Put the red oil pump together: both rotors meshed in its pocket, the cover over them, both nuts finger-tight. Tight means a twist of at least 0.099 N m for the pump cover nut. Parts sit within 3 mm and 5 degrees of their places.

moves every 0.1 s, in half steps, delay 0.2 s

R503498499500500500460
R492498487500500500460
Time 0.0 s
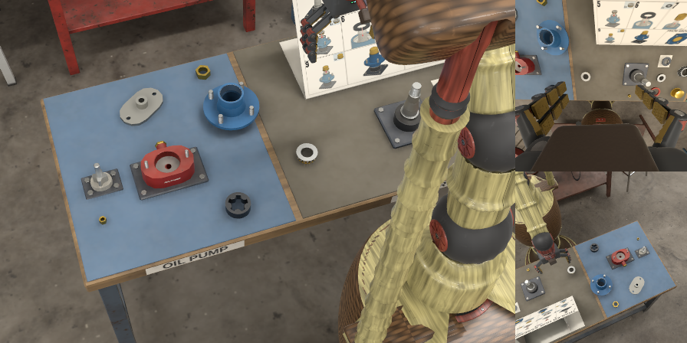C557 R545809528500600500593500538132e574682446

R473500468500498500460
R450506446500496500500
R434516430500494500500
R426526423499494502460
R425530421499494502460
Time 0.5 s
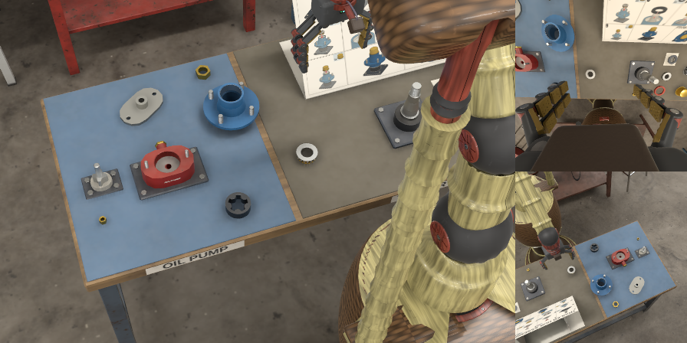C557 R534811517501600500591499540115e572681441

R425532421499496502465
R425532421499496502500
R425532421499494504500
R424530423499494504500
R426534423499494502500
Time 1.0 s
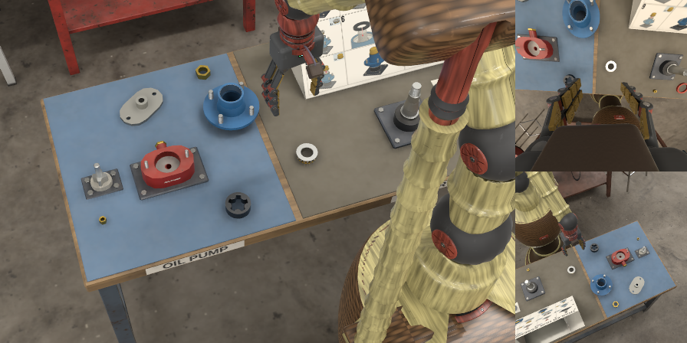C557 R516819499501600501590499544076e565682437

R430542425499494502500
R434556430497494503500
R443572437497494503500
R455586450
R464596461499496502500
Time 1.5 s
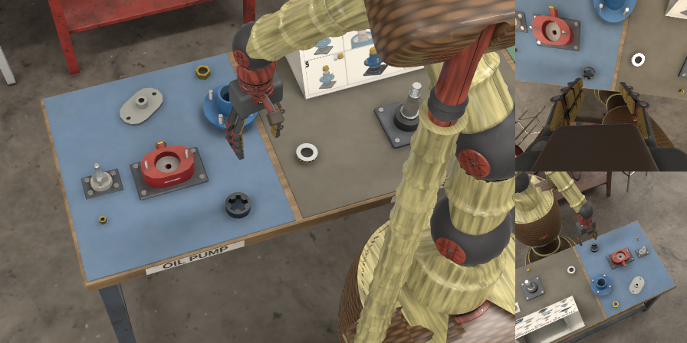C557 R497835480501600500587499549075e552686437

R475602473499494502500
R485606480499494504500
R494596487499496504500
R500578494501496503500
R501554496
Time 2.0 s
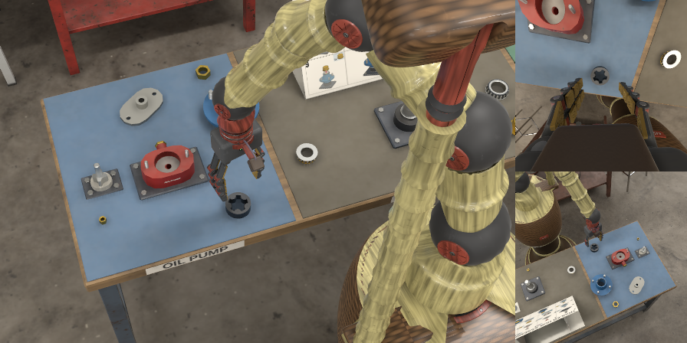C557 R491860474501600500585500552075e535699444

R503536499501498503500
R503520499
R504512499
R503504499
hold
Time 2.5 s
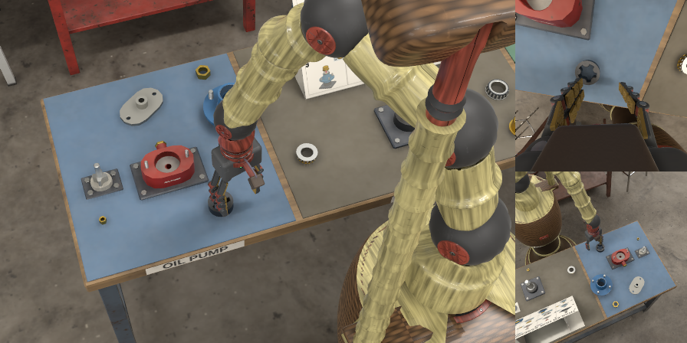C557 R491868474500600500585500553075e530705447

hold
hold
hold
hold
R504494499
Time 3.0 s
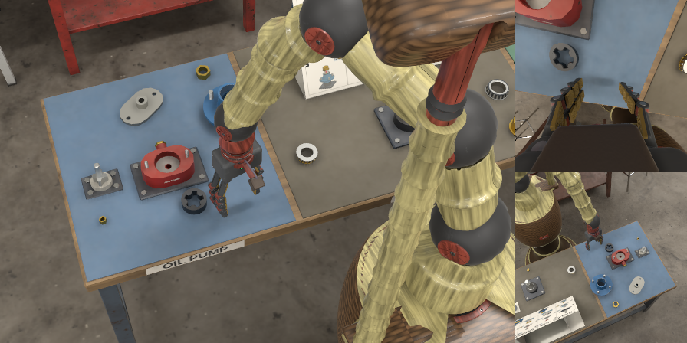C557 R491868474500600500585500553075e530706447

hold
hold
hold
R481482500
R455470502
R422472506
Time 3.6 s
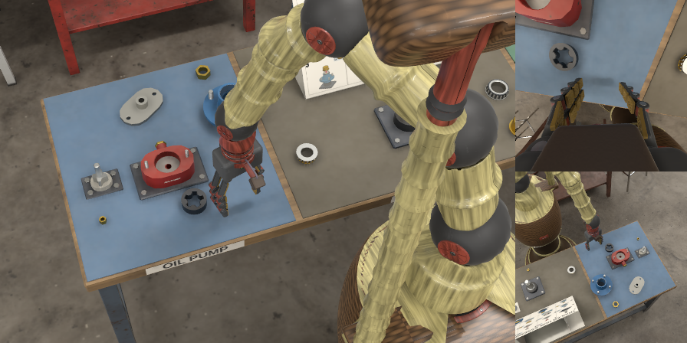C557 R491867474500600500585500553075e530705447

R406488509
R408500510
R428506508
R461512502
R487514500
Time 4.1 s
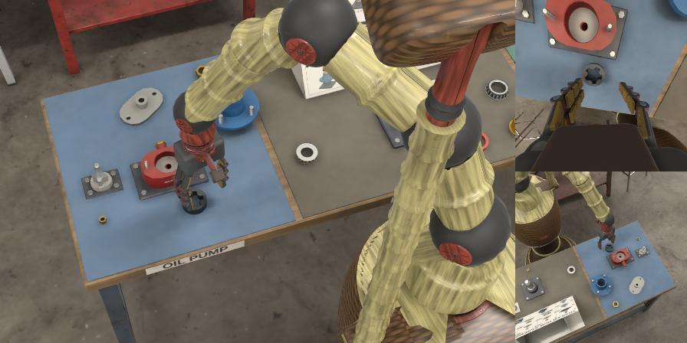C557 R468865476501600500585499553075e521710446

R501512498
R502506501
R503504499
hold
hold
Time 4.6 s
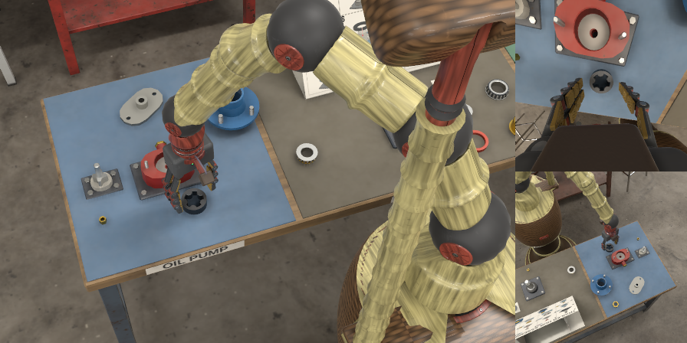C557 R467868476500600500585500553075e519713447

hold
hold
R501510503
R501522504
R501524503
R499512502
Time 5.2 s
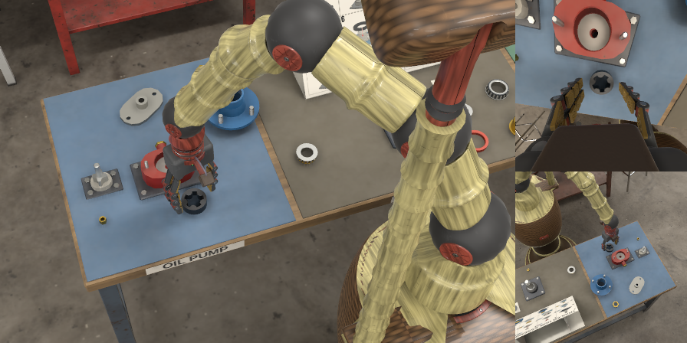C557 R467871477500600500585500553075e517715448

R503502499
hold
hold
R503496499500500500469
hold
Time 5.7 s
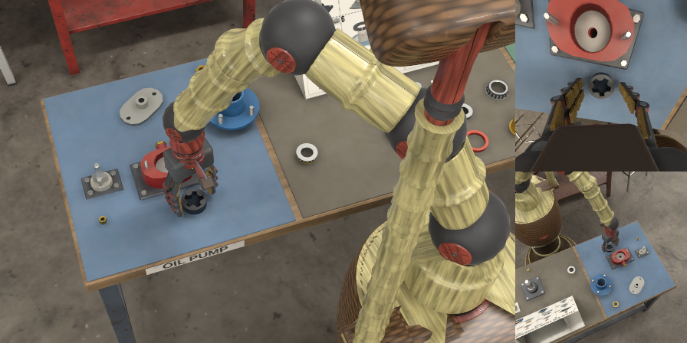C557 R467873477500600500585500553075e517716448

hold
hold
hold
hold
hold
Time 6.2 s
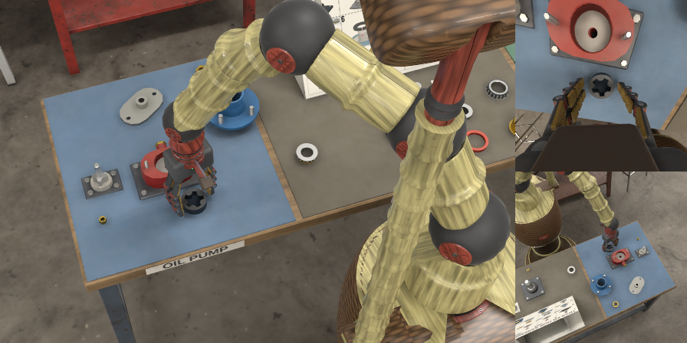C557 R467873477500600500585500553063e517716448

hold
hold
hold
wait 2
R499468502499488502500
R496438507499474502500
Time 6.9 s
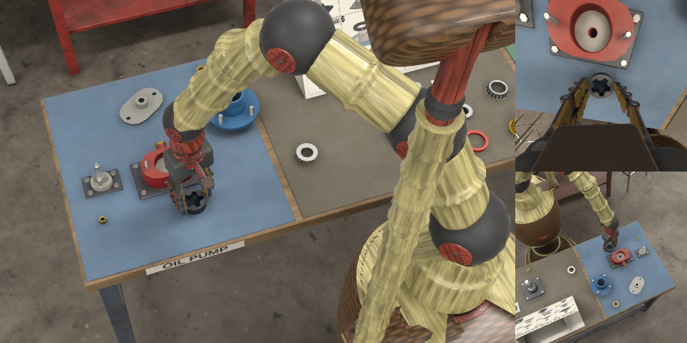C557 R467873477500600500585500553055e517716448

R484410524499458502500
R474404540500448500500
R454416563500442500500
R442438576502440501500
R445466572502448501500
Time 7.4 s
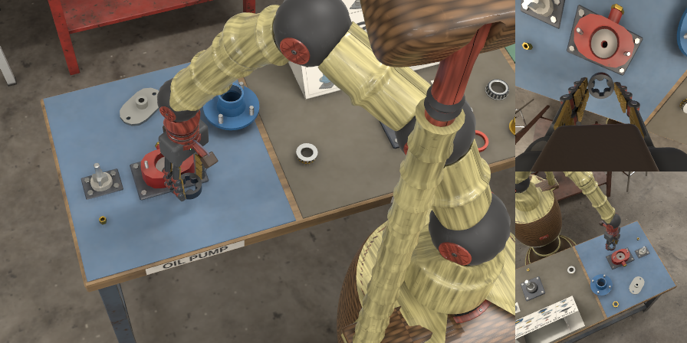C557 R463856483499600500564501577054e522708448

R458482558502460501500
R479498531502478501500
R495508509502490501500
R505512497
R505508497
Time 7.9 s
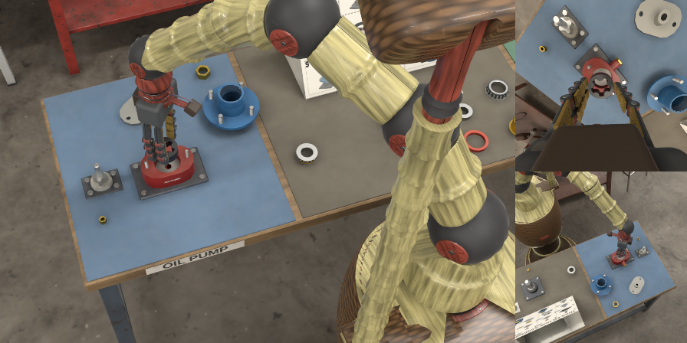C557 R452852497500600500533500594054e518714453

R503502499
hold
hold
R503494499
hold
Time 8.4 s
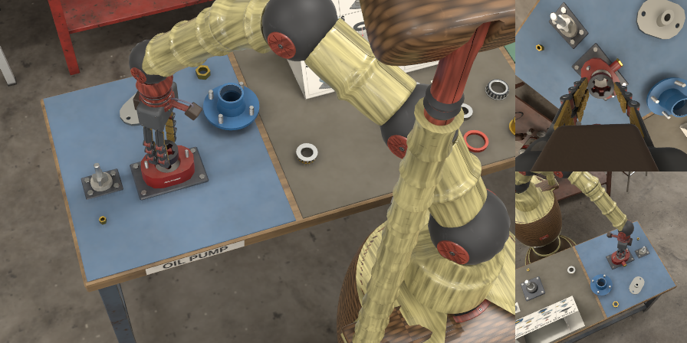C557 R452854497500600500533500594054e517715453

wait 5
R504504499507502498500
R505514497514502496500
R504522493519500494500
R500520494519500494500
R501514496512500495500
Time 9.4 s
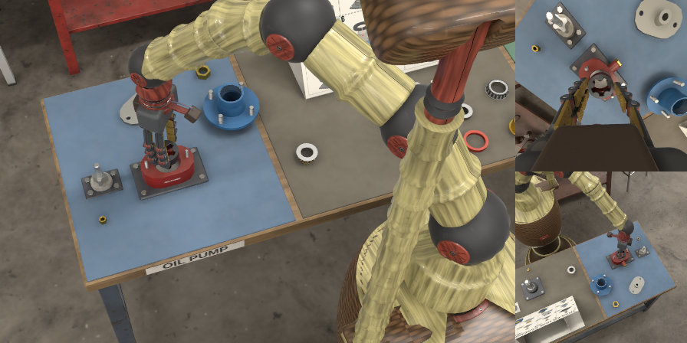C557 R452857497502600506534494594054e515716451

R501508498
R503502499
R503498497
R504496495497500503500
R501494496492500504500
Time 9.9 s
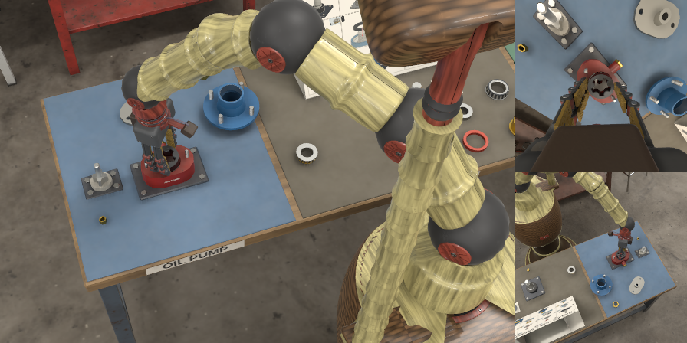C557 R452860496505599513534486593054e513718450

R504496501488500505500
R505500504484500505500
R505506504485500506500
R505510504490500505500
R504506501495500503500
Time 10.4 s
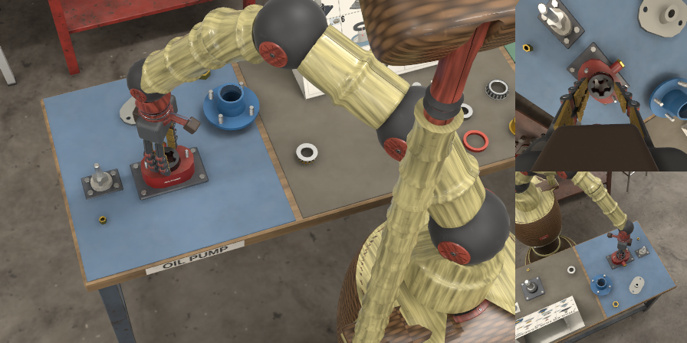C557 R452861497501600503534496594054e515719454

R503502499
R503498499
hold
hold
R504496499500500500510
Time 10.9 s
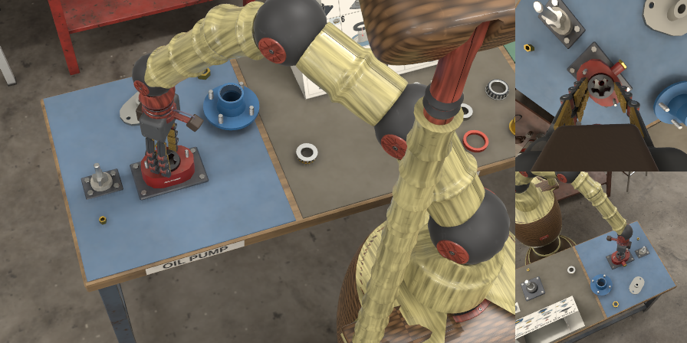C557 R452864497500600500534500594054e514720456

R503496499500500500508
hold
hold
hold
hold
hold
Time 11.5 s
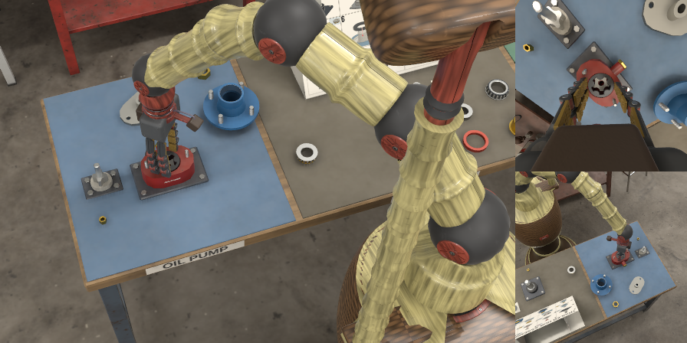C557 R452863497500600500534500594062e514720456

hold
R503470499500500500473
R494444498
R463432492
R430444481
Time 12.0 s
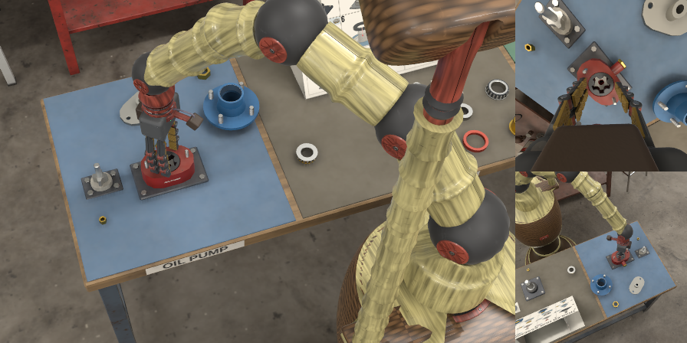C557 R451859497500600500534500594052e516717455

R404462477
R394478478
R396488477
R402490477
R420492480
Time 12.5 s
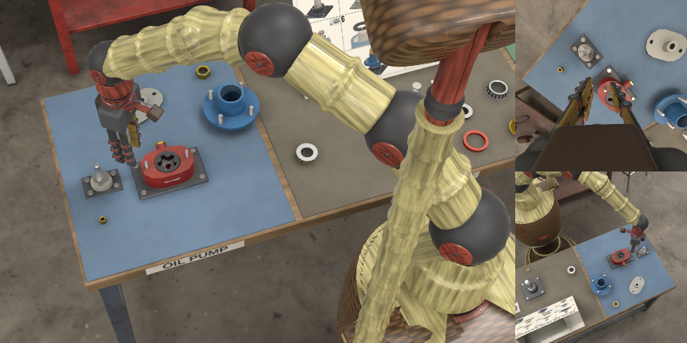C557 R428850492501600500534500594036e506724451

R442498485
R469506492
R487512496
R499512497
R503506499
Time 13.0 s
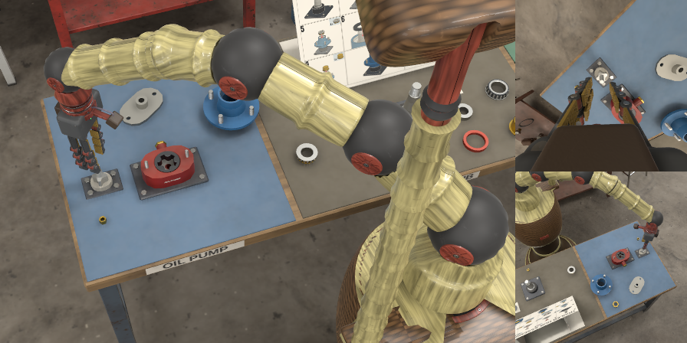C557 R415852489501600500534500594036e499733449

R504500499
R504498499
hold
R503496499
hold
R504504499
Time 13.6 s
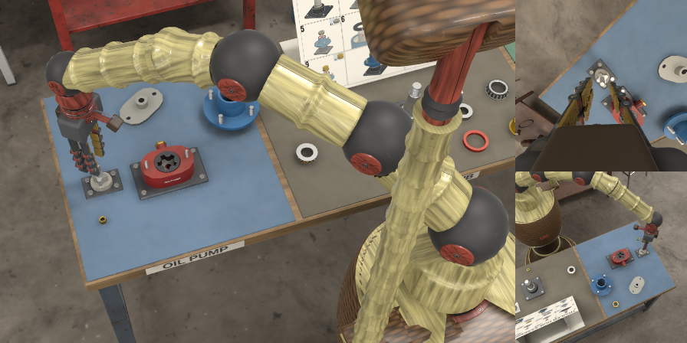C557 R414853489500600500534500594036e498734449

R506518502
R505528504
R503528503
R504522501
R504512499
R503502497
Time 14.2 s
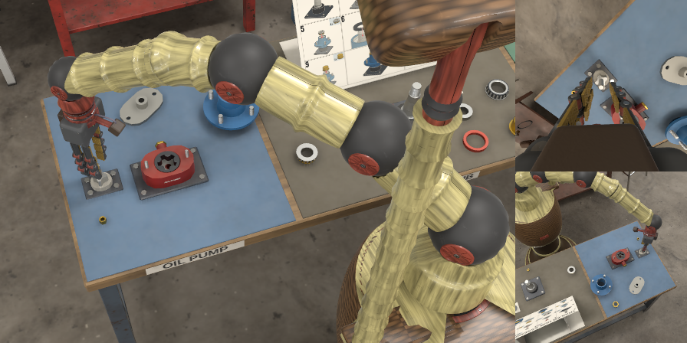C557 R415860490500600500534500594036e497737451

R503498497
R503496497499500502464
hold
hold
hold
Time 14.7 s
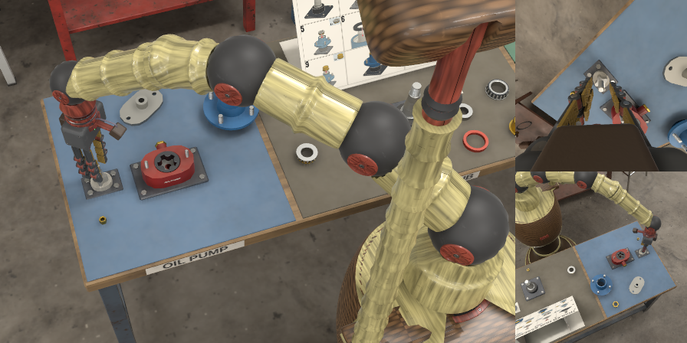C557 R415861490500600500534500594036e497738451

hold
hold
hold
hold
hold
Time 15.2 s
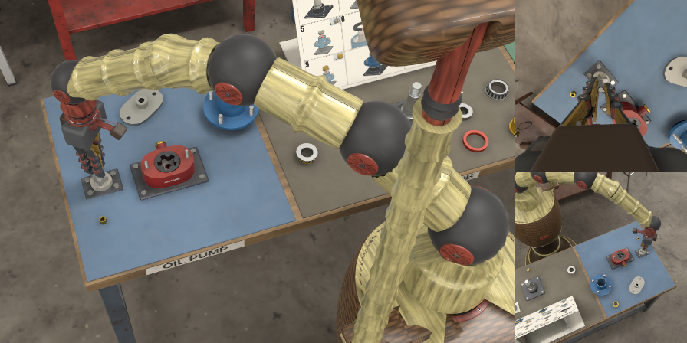C557 R415861490500600500534501594011e497738451

R503496499
hold
hold
R503468499
R506436500502502501500
R518404502502514501500
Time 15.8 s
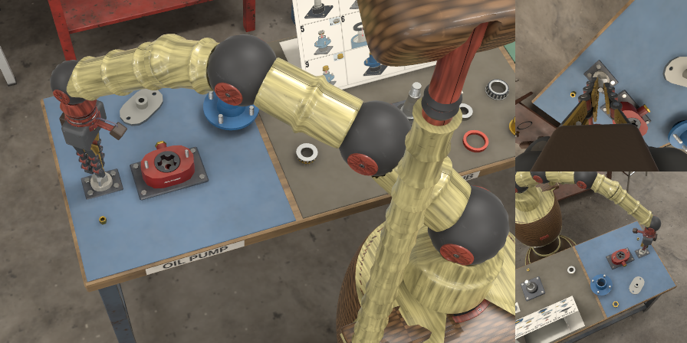C557 R415858490500600500534500594010e497737451

R539396502500526500500
R568410512498532499500
R593436518498534499500
R613470522499534497500
R615488521499534497500
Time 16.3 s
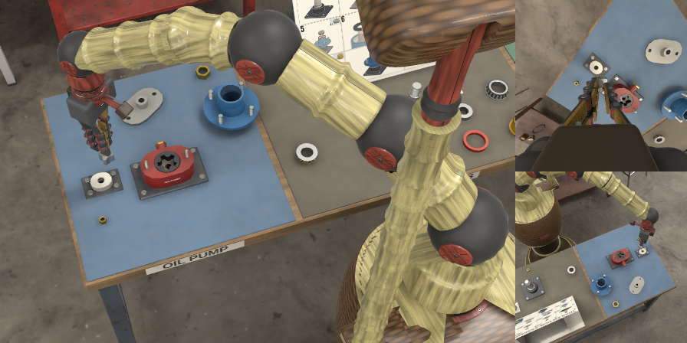C557 R430838493499600500555501583010e509718449

R612510518499532497500
R600526516501530498500
R568538510501524498500
R534540505501514498500
R510530501501506498500
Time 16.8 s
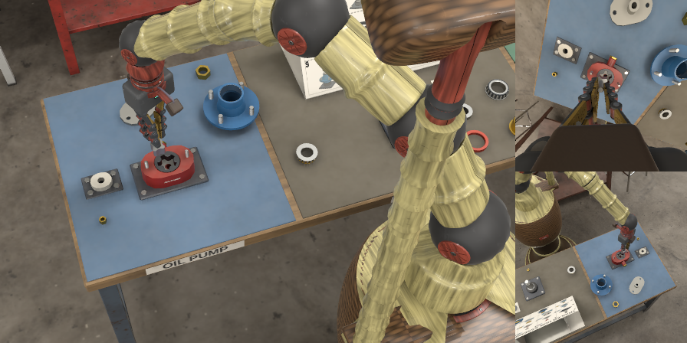C557 R452843497499600500573501568010e521709451

R503518499
R503504499
hold
hold
hold
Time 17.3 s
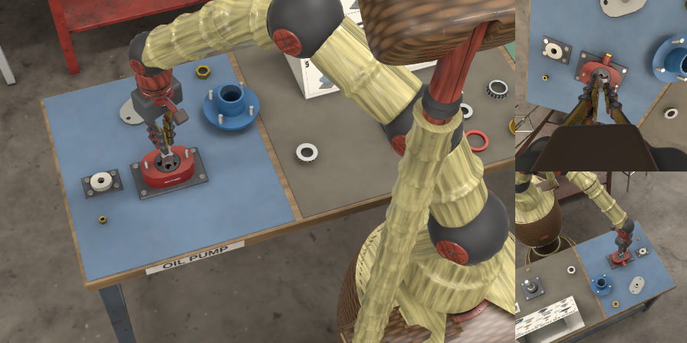C557 R453848497500600500575500566010e520712452

hold
R503504499500504500500
R504510499500506500500
R504516499
R503512499
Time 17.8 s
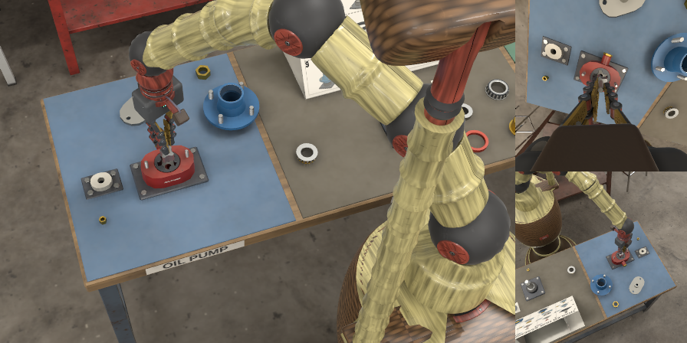C557 R453850497500600500577500564010e519713453

R503512497
R503512499
R504516499
R504518499
R503516497
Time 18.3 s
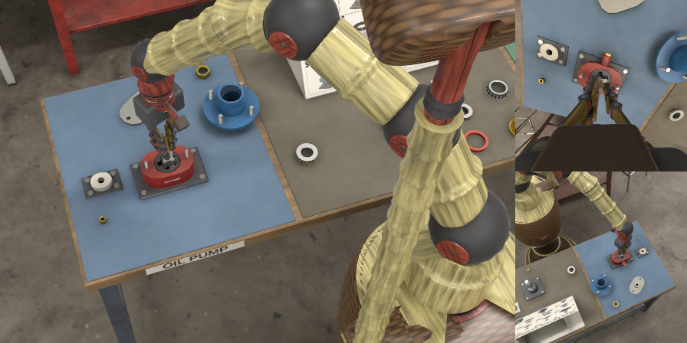C557 R453855497500600500577500564010e518715454

R503512497
hold
hold
hold
R503496499499500502510
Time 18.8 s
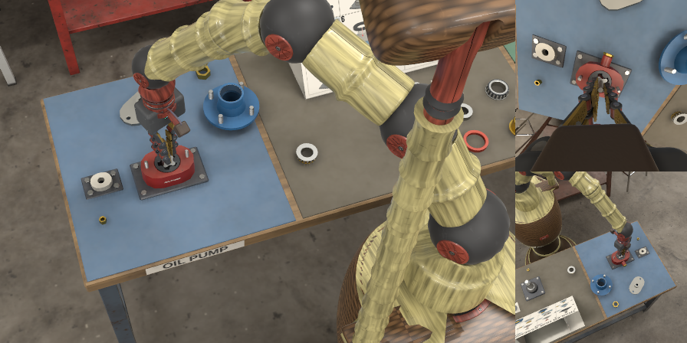C557 R453858497500600500577500564010e517717454

R503496499499500502508
hold
hold
hold
hold
hold
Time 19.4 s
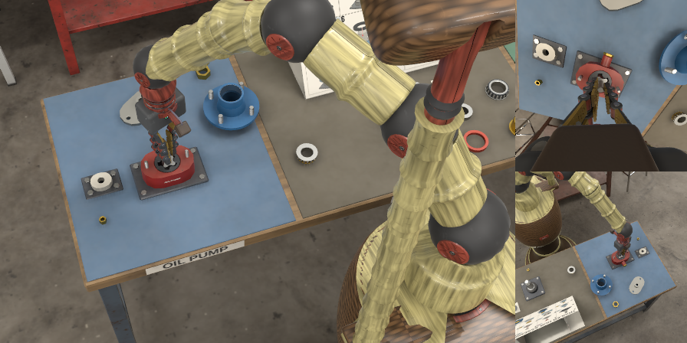C557 R453858497500600500577500564018e517717454

hold
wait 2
R502472501500500500527
R499450510
R487444540
R477464570
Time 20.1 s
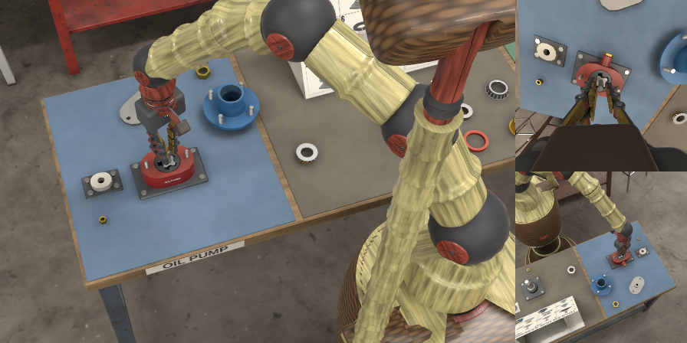C557 R452853498499600500577501564018e518714454

R463480595
R459492600
R461496599
R465498596
R465504596
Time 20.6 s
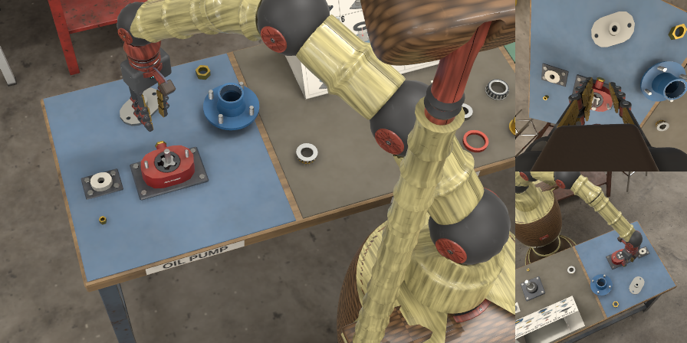C557 R443849520500600499577501564043e514725465

R466518592
R469540582
R474558565
R487560540
R496550518
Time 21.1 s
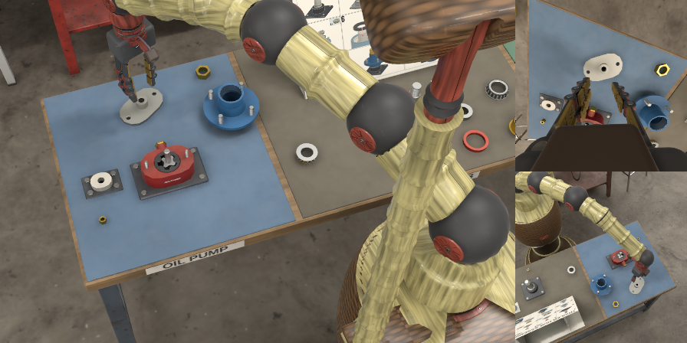C557 R434856542500600499577500564045e508749477

R501532503
R503522497
R503514497
R503510499
hold
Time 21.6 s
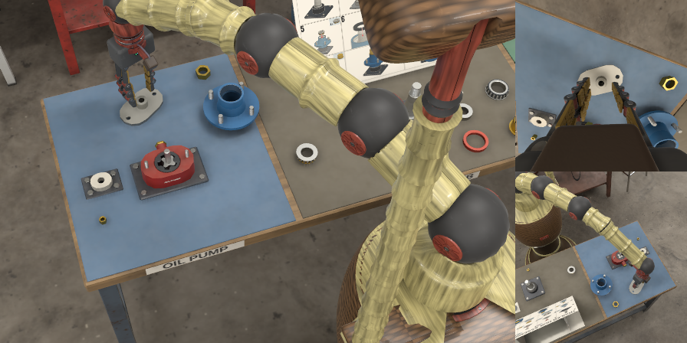C557 R433866545500600500577500564045e507757480

hold
R503494497
hold
hold
hold
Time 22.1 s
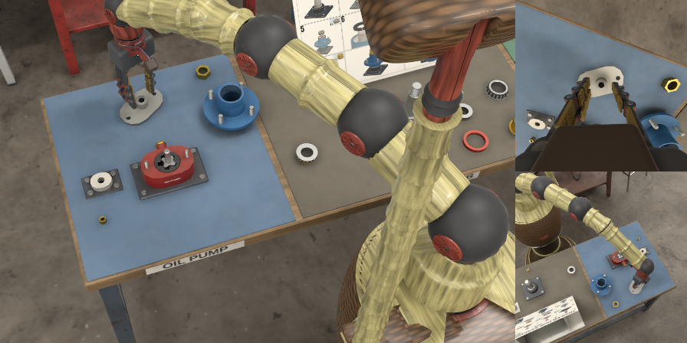C557 R433866545500600500577500564045e506757480

R505510497
R506522496
R506528496
R503520497
R503512497
R505506497
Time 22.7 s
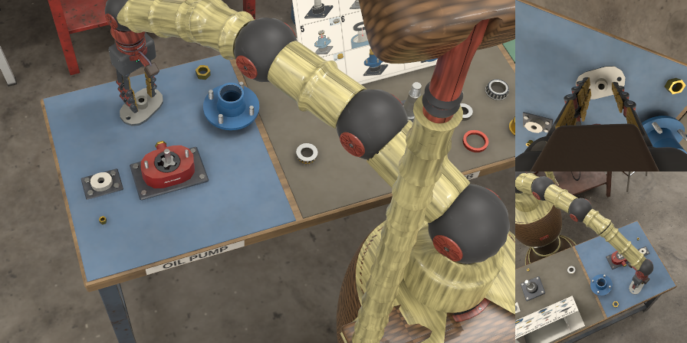C557 R433871545500600500577500564045e506761480

hold
hold
hold
R503496497500500500471
hold
hold
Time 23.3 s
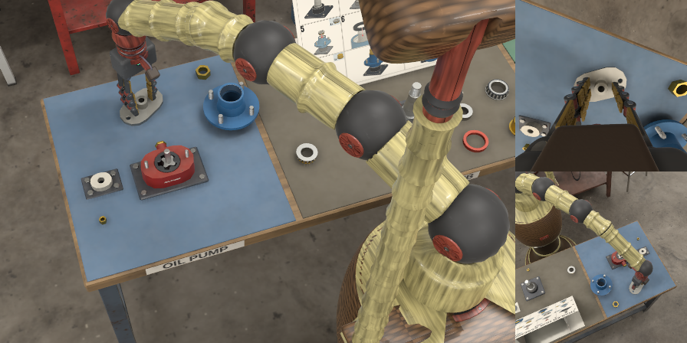C557 R433873545500600500577500564045e506761480

hold
hold
hold
hold
hold
